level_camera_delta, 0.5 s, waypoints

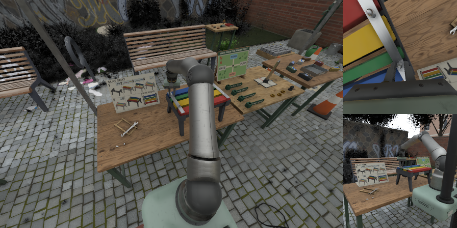R 5 595 725, 1 100 0, -100 1 -5, 21. Camera 863, 0 75 67, 100 0 0

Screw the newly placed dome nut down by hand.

R500500500500500500479
